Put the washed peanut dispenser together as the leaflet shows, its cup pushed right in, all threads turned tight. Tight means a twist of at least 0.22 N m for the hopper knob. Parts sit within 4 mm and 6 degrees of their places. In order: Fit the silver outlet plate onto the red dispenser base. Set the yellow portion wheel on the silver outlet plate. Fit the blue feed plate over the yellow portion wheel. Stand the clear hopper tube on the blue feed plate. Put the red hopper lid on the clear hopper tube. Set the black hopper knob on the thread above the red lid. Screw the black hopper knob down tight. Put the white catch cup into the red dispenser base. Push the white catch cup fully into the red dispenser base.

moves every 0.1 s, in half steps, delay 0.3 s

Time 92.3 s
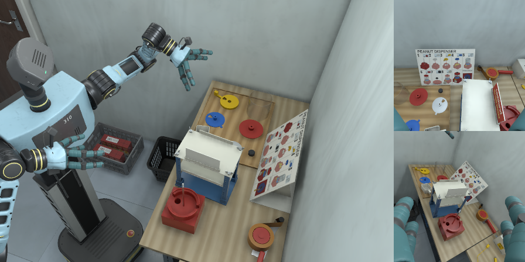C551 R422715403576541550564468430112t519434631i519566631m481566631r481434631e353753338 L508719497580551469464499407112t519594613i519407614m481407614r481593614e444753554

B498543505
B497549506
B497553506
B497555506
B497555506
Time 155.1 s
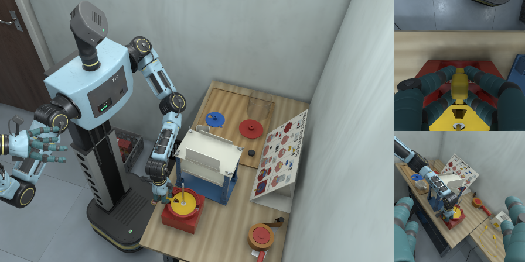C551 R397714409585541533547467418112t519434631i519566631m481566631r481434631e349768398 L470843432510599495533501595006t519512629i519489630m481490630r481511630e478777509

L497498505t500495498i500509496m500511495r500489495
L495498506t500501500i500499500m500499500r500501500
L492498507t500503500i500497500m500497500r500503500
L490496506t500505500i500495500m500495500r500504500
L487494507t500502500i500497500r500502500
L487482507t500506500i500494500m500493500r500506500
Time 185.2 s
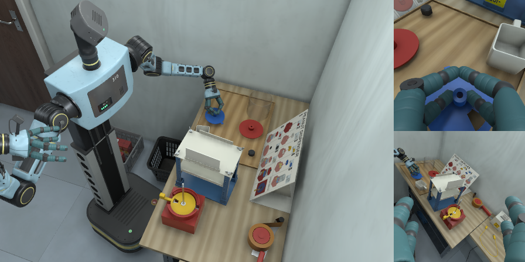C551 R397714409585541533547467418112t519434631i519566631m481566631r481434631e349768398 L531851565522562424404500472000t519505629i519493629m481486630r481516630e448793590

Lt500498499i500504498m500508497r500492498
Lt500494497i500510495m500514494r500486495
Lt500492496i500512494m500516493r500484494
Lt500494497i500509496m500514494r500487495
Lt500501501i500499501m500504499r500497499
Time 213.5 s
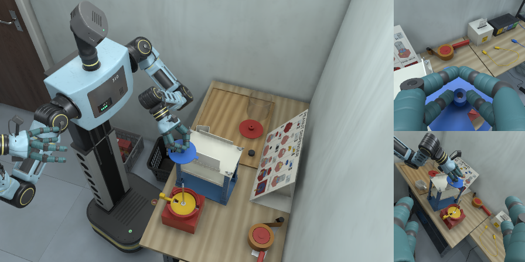C551 R397714409585541533547467418112t519434631i519566631m481566631r481434631e349768398 L489767443557561444428503431000t519505630i519493629m481486631r481516631e484784525

L446582513497490501500t500492496i500512494m500516493r500484493e418560528
L466552514t500494497i500508496m500512495r500487495e439542523
L484528510t500501500i500499500m500503499r500497499
hold
hold
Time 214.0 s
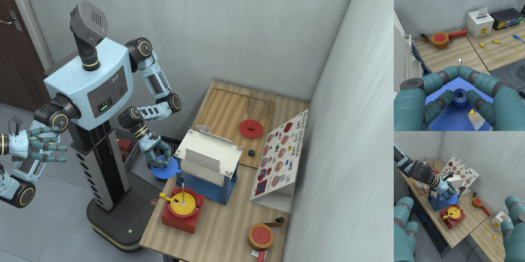C551 R397714409585541533547467418112t519434631i519566631m481566631r481434631e349768398 L473785439562559449436501423000t519505629i519493629m481486631r481516630e470793524

Lt500499500i500502500m500506498r500494499
Lt500495498i500508497m500512495r500488496
Lt500492497i500512495m500516494r500484494
Lt500494497i500508496m500513495r500487495
L499498506t500501501i500499501m500503499r500497499
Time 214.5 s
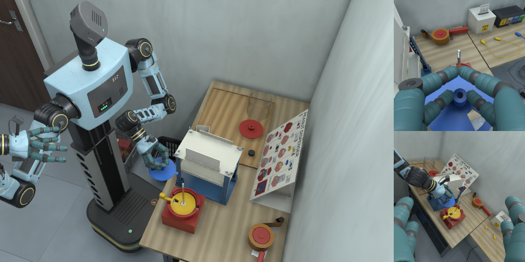C551 R397714409585541533547467418112t519434631i519566631m481566631r481434631e349768398 L471789440563559450437501423000t519506629i519492629m481485631r481517631e466796526

L499498506m500503499
L499498506i500499500r500496499
Lt500499499i500502499m500506498r500494498
Lt500494497i500508496m500512495r500488495
Lt500492495i500512494m500516493r500484493
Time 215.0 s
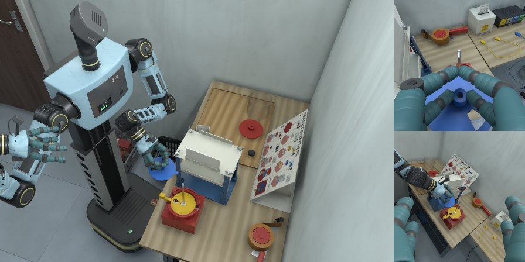C551 R397714409585541533547467418112t519434631i519566631m481566631r481434631e349768398 L471789440563559449437501423000t519506630i519492630m481486631r481517631e466796526

Lt500495497i500508496m500513495r500487495
Lt500501500i500499500m500503499r500497499
Lt500502501
Lt500501501m500504499
Lt500499500i500501500m500505498r500495499
Lt500495498i500507497m500512496r500488496
Lt500492496i500512495m500516493r500484494
Lt500494497i500509496m500514495r500486495
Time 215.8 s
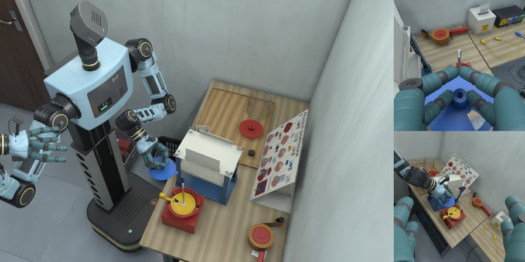C551 R397714409585541533547467418112t519434631i519566631m481566631r481434631e349768398 L471789440563559450437501423000t519507630i519492629m481485631r481517630e466796526

Lt500501501i500499501m500503499r500497499
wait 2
Lr500496499
Lt500496498i500506497m500510496r500490497
Lt500492496i500512494m500516493r500484494
Lt500492496
Lt500498499i500503498m500507497r500493497
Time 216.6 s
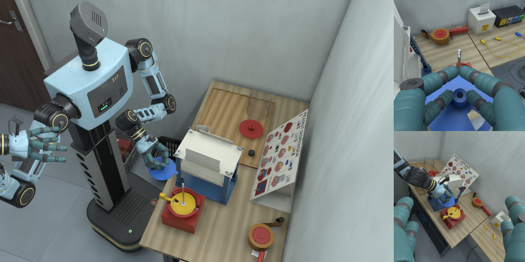C551 R397714409585541533547467418112t519434631i519566631m481566631r481434631e349768398 L471789440563559450437501423000t519507630i519492630m481485631r481517631e466796526

Lt500501500i500498500m500503499r500497499
hold
Lt500501500m500504499
Lt500498499i500504498m500508497r500492497
Lt500494498i500510496m500514495r500486495
Lt500492497i500512495m500516494r500484494
Lt500497499i500505499m500510497r500491497
Lt500501501i500499501m500503499r500497499
hold
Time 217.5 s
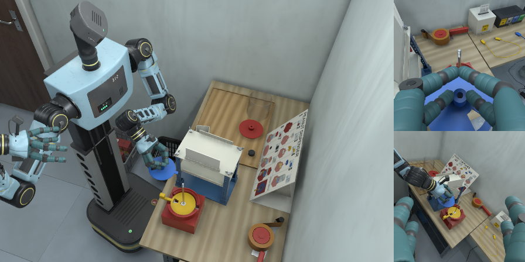C551 R397714409585541533547467418112t519434631i519566631m481566631r481434631e349768398 L471789440563559450437501423000t519505629i519493628m481486631r481516631e466796526

Lt500501500i500499500
Lt500499499i500501499m500505498r500495498
Lt500495497i500507496m500511495r500489496
Lt500492496i500512494m500516493r500484494
Lt500493497i500511495m500515494r500485494
Lt500500501i500500501m500504499r500496499
Lt500501501i500499501m500503499
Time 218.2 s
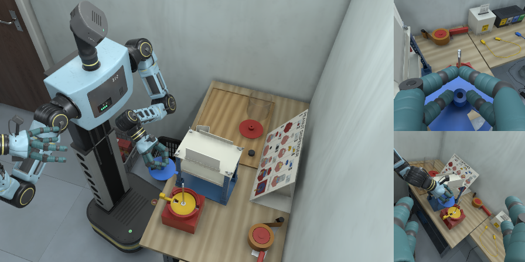C551 R397714409585541533547467418112t519434631i519566631m481566631r481434631e349768398 L471789440563559450437501423000t519505629i519493629m481486630r481516631e466796526

Li500499501
Li500501500m500505499
Lt500496498i500507497m500511496r500489496
Lt500492496i500512494m500516493r500484494
Lt500493496i500511495m500515494r500485494
Lt500501500i500499500m500504499r500496499
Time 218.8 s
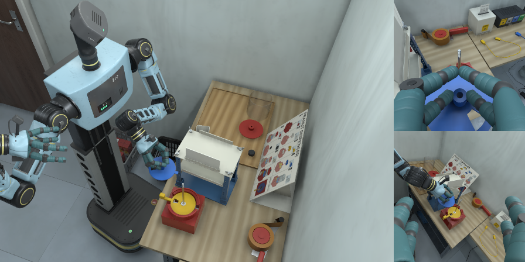C551 R397714409585541533547467418112t519434631i519566631m481566631r481434631e349768398 L471789440563559450437501423000t519506630i519492630m481485631r481517631e466796526

Lm500503499
hold
Lm500505498
Lt500495498i500507497m500511496r500489496
Lt500492496i500512494m500516493r500484493
Lt500493497i500511495m500515494r500485494
Lt500500501i500500501m500504498r500496498
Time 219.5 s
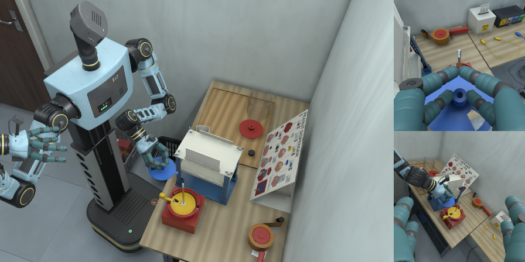C551 R397714409585541533547467418112t519434631i519566631m481566631r481434631e349768398 L471789440563559450437501423000t519507630i519492629m481485631r481516631e466796526

Lt500501501i500499501r500497499
Lm500504499
Li500501499r500495498
Lt500495497i500507496m500511496r500489496
Lt500492496i500512494m500516493r500484494
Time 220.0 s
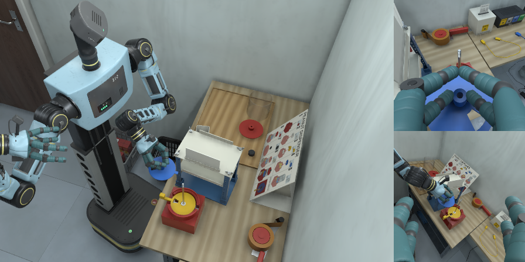C551 R397714409585541533547467418112t519434631i519566631m481566631r481434631e349768398 L471789440563559450437501423000t519506630i519492630m481485631r481517631e466796526

Li500510495m500515493r500486494
L516494490498500499500t500500501i500500501m500504498r500496499e490502497
L539490473496502495500t500501501i500499501m500503499r500497499e489502495
L566490451494504495500i500499500e501494489
L585494436493506492500m500505499r500496499e518486482
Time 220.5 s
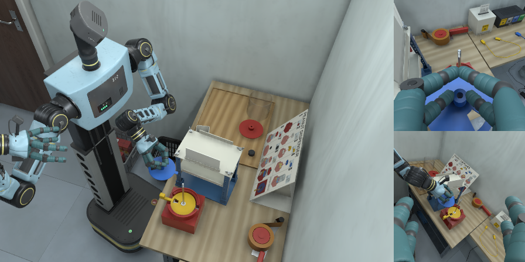C551 R397714409585541533547467418112t519434631i519566631m481566631r481434631e349768398 L471789440563559449437501423000t519505629i519493629m481486630r481516630e466796526

L590496434t500495497i500507496m500511496r500489496e526480480
L582500441t500492496i500512494m500516493r500484494e525478477
L560500457i500511495m500515493r500485494
L536500474t500501501i500500501m500504499r500496499
L517500489i500499501r500497499
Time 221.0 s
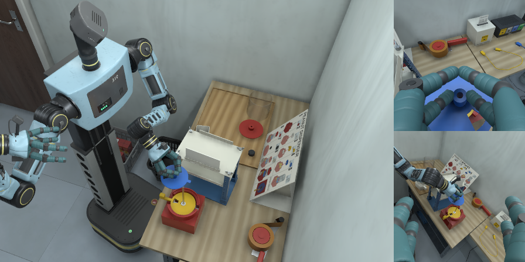C551 R397714409585541533547467418112t519434631i519566631m481566631r481434631e349768398 L485788429564555446435501424000t519505629i519492629m481486631r481516631e467795524

L507502499
L504508502t500500499m500505498r500495498
L501514503t500495497i500507496m500511495r500489496
L501518503t500492496i500512494m500516493r500484494
L500518504t500493497i500511495m500515494r500485494
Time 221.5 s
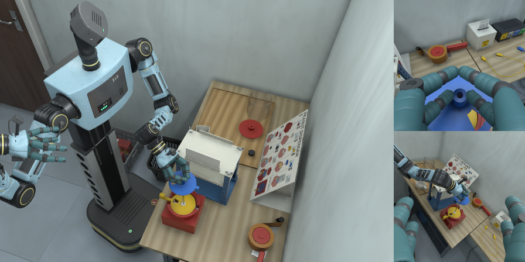C551 R397714409585541533547467418112t519434631i519566631m481566631r481434631e349768398 L492788424564555446435501424000t519506630i519492630m481485631r481517631e469792521

L498514504t500500501i500500501m500504499r500496499
Lt500502501i500499501m500503499
hold
Lt500500499i500501499m500505498
Lt500495498i500507497m500511496r500489496
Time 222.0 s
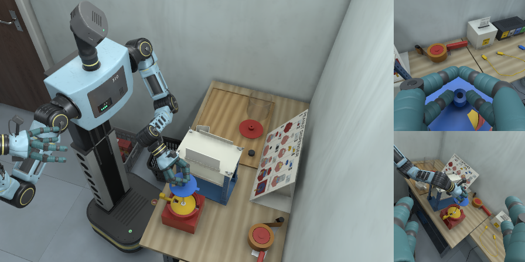C551 R397714409585541533547467418112t519434631i519566631m481566631r481434631e349768398 L492792424564555446435501424000t519506630i519492629m481486631r481516631e469793523

Lt500492496i500512494m500516493r500484493
Lt500493497i500510495m500514494r500486494
Lt500501500i500499500m500504499r500497499
Lr500497499
hold
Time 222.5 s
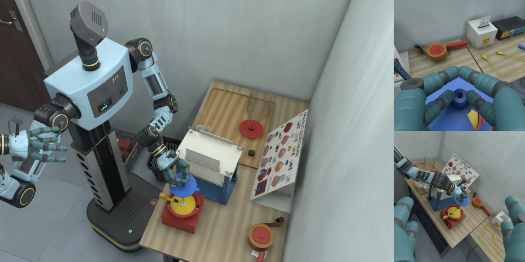C551 R397714409585541533547467418112t519434631i519566631m481566631r481434631e349768398 L492792424564555446435501424000t519505629i519493629m481486630r481516630e469793523

L500502504t500499500i500502499m500506498r500494498
L500524504t500494498i500508497m500512495r500488496
L500554504t500492497i500512495m500516493r500484494
L498580504t500494498i500508497m500512495r500487496e493514526
L498596504t500501500i500499500m500503499r500496499e494516529
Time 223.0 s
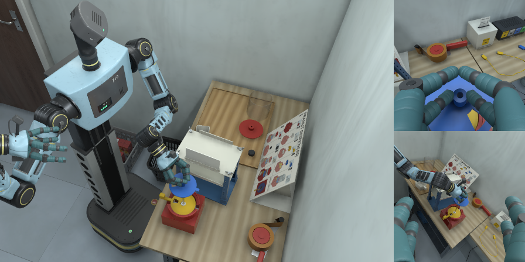C551 R397714409585541533547467418112t519434631i519566631m481566631r481434631e349768398 L492792424564555446435501424000t519506630i519492629m481486631r481517631e469793523

L500604504e493514528
L498606504499502502500t500501500i500499500e489516526
L500604504t500499499i500502499m500506498r500494498e487512520
L497600505t500495497i500508496m500512495r500488495e486512515
L498586504t500492496i500512494m500516493r500484493e488508510
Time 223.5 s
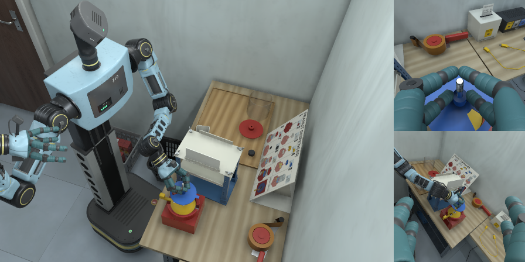C551 R397714409585541533547467418112t519434631i519566631m481566631r481434631e349768398 L492810424564555446435501424000t519506630i519492629m481485631r481516631e467796527

L498570504t500495498i500508496m500513495r500488495
L498548504t500501501i500499501m500504499r500497499
L498532504e484506501
Lt500505501i500496501m500501499r500499499
L498508504t500511502i500490502m500496500r500503500
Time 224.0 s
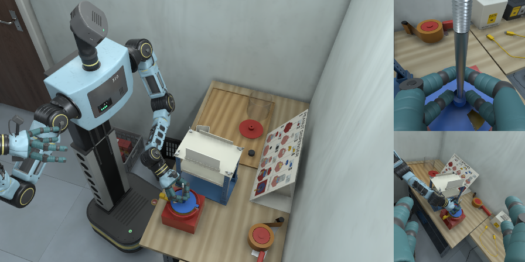C551 R397714409585541533547467418112t519434631i519566631m481566631r481434631e349768398 L492828424563555445434500425000t519505629i519493628m481486630r481516630e465798530

Lt500516501i500486501m500492500r500506500
Lt500514501i500487502r500506501
Lt500508500i500492500
hold
Li500499500r500501500
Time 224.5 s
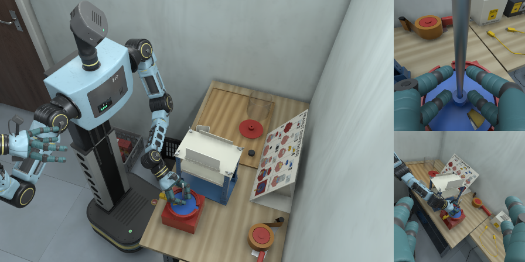C551 R397714409585541533547467418112t519434631i519566631m481566631r481434631e349768398 L491832424563555445434500425020t519518631i519482631m481481631r481520631e463799531

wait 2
L489480512
L477460522t500506500i500494500m500493500r500506500
L467436530t500518500i500482500m500482500r500518500
L463418533t500528500i500471500m500471500r500529500
L473394522t500535500i500463500m500463500r500537500e503498499
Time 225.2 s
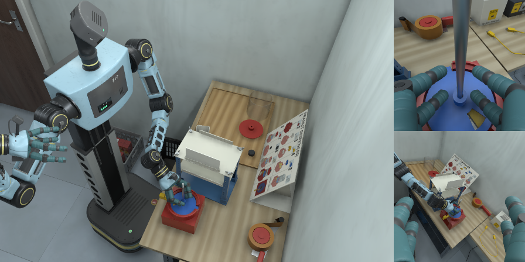C551 R397714409585541533547467418112t519434631i519566631m481566631r481434631e349768398 L491831424563555445434500425030t519524631i519477631m481477631r481523631e463799531

L484374510t500537493i500460493m500460493r500540493e511490479
L496360503497500501500t500530489i500467489m500467489r500533489e515482463
L504352502496500503500m500479490e516478456
L511350510e517476455
L517352520496500503500e521474455
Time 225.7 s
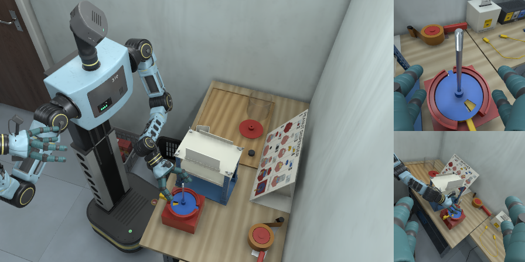C551 R397714409585541533547467418112t519434631i519566631m481566631r481434631e349768398 L485813429563555445434500425106t519562631i519440632m481440631r481560632e462800533

L526356533496500503500e526472459
L535362545495498504500e529470465
L548372560e532472476
L559384573496498503500e538474488
L569404589496500503500e539482507
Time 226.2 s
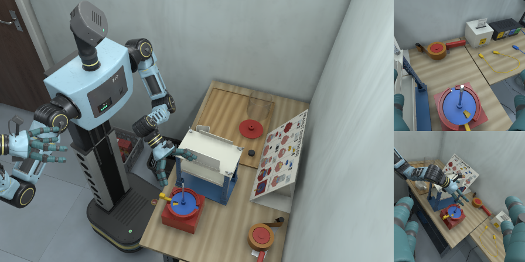C551 R397714409585541533547467418112t519434631i519566631m481566631r481434631e349768398 L488783431561555443434497425112t519580622i519419622m481420622r481581622e466795525

L577422600498498504500e539486520
L583442610499496506500e536492530
L586458616501490512500e533494533
L589476620502486514500e527498534
L590490623502482517500e525498535
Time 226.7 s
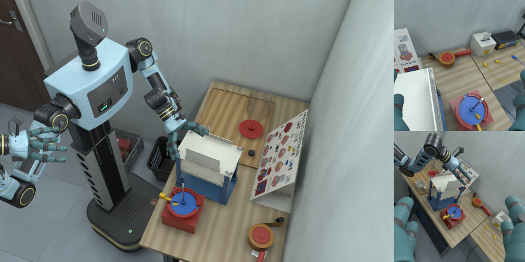C551 R397714409585541533547467418112t519434631i519566631m481566631r481434631e349768398 L500761445560556442434493425112t519580622i519419621m481419622r481581621e474791524

L590504623504480518500e520500540
L590512623505480521500e519502541
L588522622506480519500e516502547
L585530623506478519500e518502557
L585536623507478517500e515504562
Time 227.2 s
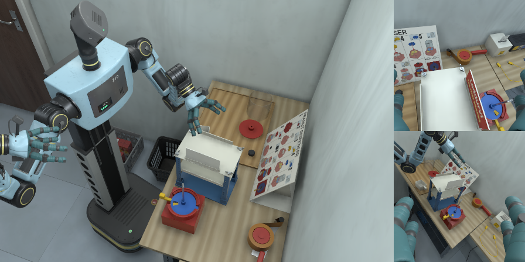C551 R397714409585541533547467418112t519434631i519566631m481566631r481434631e349768398 L518756469558562447441487420112t519580622i519419621m481419622r481581621e479790531

L584540622505478516500e511504562
L583546619506478514500
L581550618506476514500
L581554618509476514500
L579558617509476514500
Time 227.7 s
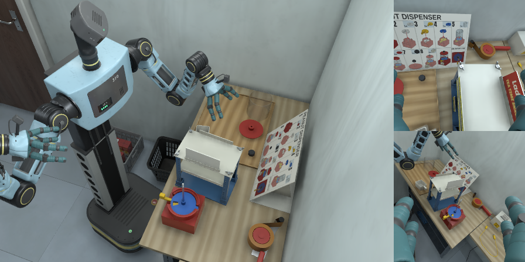C551 R397714409585541533547467418112t519434631i519566631m481566631r481434631e349768398 L535762493556571457454484413112t519580622i519419621m481419622r481581621e482791542

L577562616510476512500
L576564615508476511500
L574568614509474509500e497500550
L575570613510474507500e498498548
L572574614510474507500e497496546
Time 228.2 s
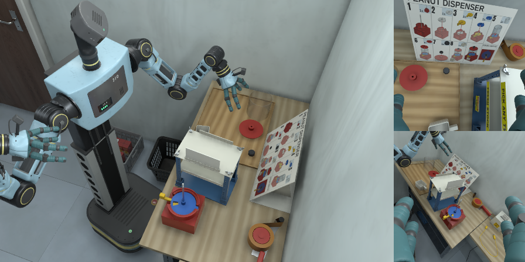C551 R397714409585541533547467418112t519434631i519566631m481566631r481434631e349768398 L552773516554579469470484406112t519580622i519419621m481419622r481581621e482792552

L571576611511474505500
L567580611511474505500
L565582610512474504500
L563586609512474504500
L561588608513474502500
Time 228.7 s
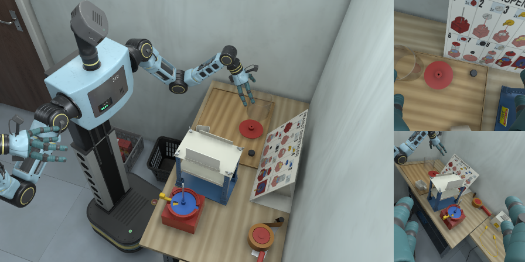C551 R397714409585541533547467418112t519434631i519566631m481566631r481434631e349768398 L567787539552584483487488402112t519580622i519419621m481419622r481581621e482791561

L558592606512474499500
L552596603512474499500
L545600600510480498500
L537602593508488497500
L524594580506494496500
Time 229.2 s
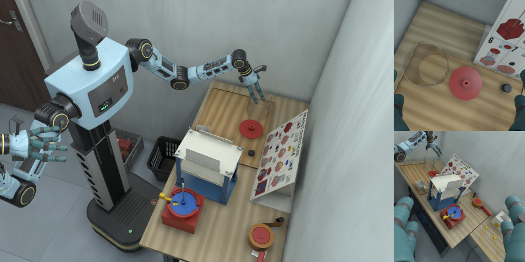C551 R397714409585541533547467418112t519434631i519566631m481566631r481434631e349768398 L581805561551586498505495400112t519580622i519419621m481419622r481581621e483789566

L509580561
L500554538
hold
hold
hold
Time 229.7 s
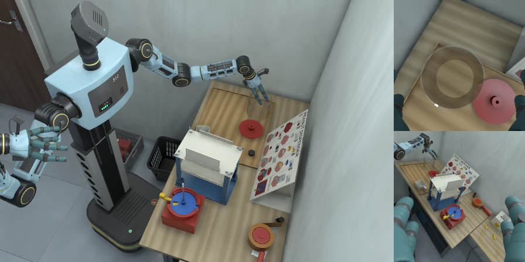C551 R397714409585541533547467418112t519434631i519566631m481566631r481434631e349768398 L588824578551586506513499401112t519580622i519419621m481419622r481581621e484788568

L497502501
hold
hold
hold
L498500499
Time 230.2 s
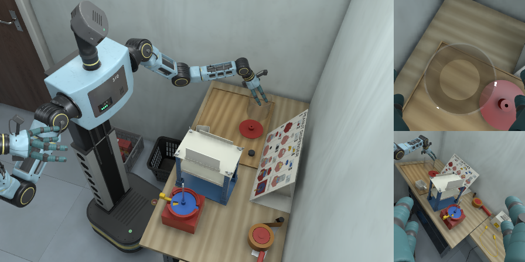C551 R397714409585541533547467418112t519434631i519566631m481566631r481434631e349768398 L588828581552585507513500401112t519580622i519419621m481419622r481581621e484788569

hold
hold
hold
L504522502
L508544502
L513560502
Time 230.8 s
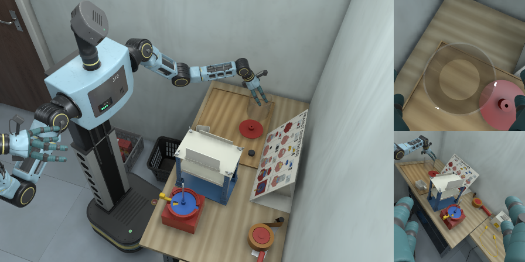C551 R397714409585541533547467418112t519434631i519566631m481566631r481434631e349768398 L588828580552585507513500401112t519580622i519419621m481419622r481581621e484788569

L513560502
L511550501
L506536501
L502522501
hold
